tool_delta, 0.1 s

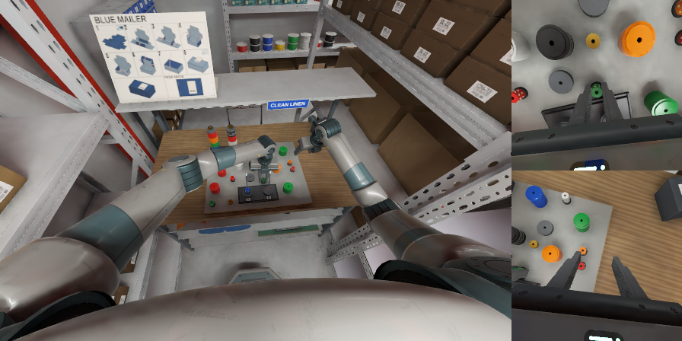R 243 656 592, -8 91 41, 98 0 20, 66. L 39 769 492, 0 100 0, 100 0 1, 21. Base. Head -5 54. Camera 798, 0 81 58, 100 0 0

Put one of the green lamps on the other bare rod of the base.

R500500500 L500500493500500500494 B500500500
